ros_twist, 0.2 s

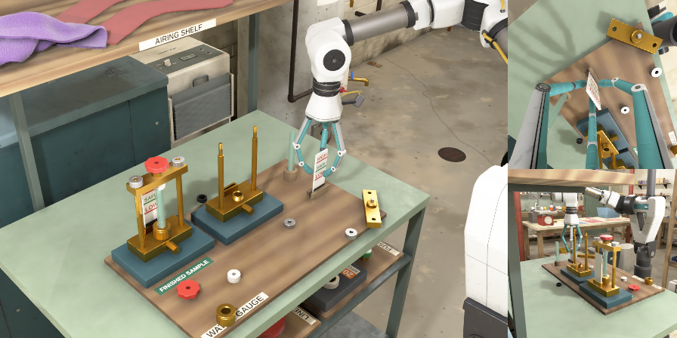R 512 -88 85, 0 0 -100, -50 86 0, 28, tips 0 -20 200, 17 10 200, -18 10 200. Base. Camera -220 871 889, 58 -59 -56, -70 -71 2

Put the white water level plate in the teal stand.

twist: {linear: {x: 0.000, y: 0.000, z: -0.050}, angular: {x: 0.00, y: 0.00, z: 0.00}}
gripper: {position: 0.028}
thumb: {thumb_x: 0.000, thumb_y: 0.000, thumb_z: 0.000}
index: {index_x: 0.000, index_y: 0.000, index_z: 0.000}
middle: {middle_x: 0.000, middle_y: 0.000, middle_z: 0.000}
cmd_vel: {linear: {x: 0.000, y: 0.000}, angular: {z: 0.00}}
